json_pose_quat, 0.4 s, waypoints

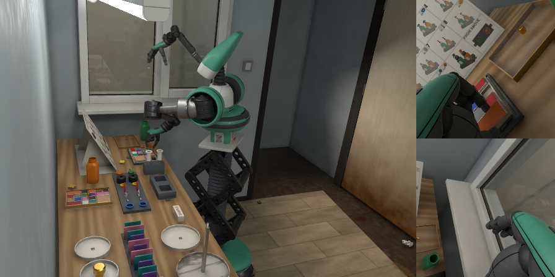R 499 -201 522, 0 0 -100, 100 -1 0, 96, tips 15 -12 123, 21 106 124, 4 106 125, -12 107 121, -28 104 102. L 440 -25 40, 12 22 -97, -87 -45 -21, 15, tips 15 -24 124, 15 -63 125, 7 -45 63, -10 -43 56, -22 -41 51. Base. Camera -533 1856 933, 28 -89 -36, -94 -34 9
{"right": {"position": [0.499, -0.201, 0.522], "rotation": [0.001, -0.710, -0.704, 0.001], "gripper": 0.096, "thumb": [0.015, -0.012, 0.123], "index": [0.021, 0.106, 0.124], "middle": [0.004, 0.106, 0.125], "ring": [-0.012, 0.107, 0.121], "little": [-0.028, 0.104, 0.102]}, "left": {"position": [0.440, -0.025, 0.040], "rotation": [0.127, -0.851, 0.510, 0.007], "gripper": 0.015, "thumb": [0.015, -0.024, 0.124], "index": [0.015, -0.063, 0.125], "middle": [0.007, -0.045, 0.063], "ring": [-0.010, -0.043, 0.056], "little": [-0.022, -0.041, 0.051]}, "base": [0.000, 0.000, 0.000]}

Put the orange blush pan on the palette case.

{"right": {"ring": [-0.013, 0.108, 0.121], "little": [-0.028, 0.104, 0.103]}, "left": {"position": [0.441, -0.025, 0.039], "gripper": 0.000, "thumb": [0.016, -0.036, 0.121], "index": [0.017, -0.052, 0.122], "middle": [0.006, -0.045, 0.063], "ring": [-0.010, -0.042, 0.056], "little": [-0.021, -0.041, 0.051]}}
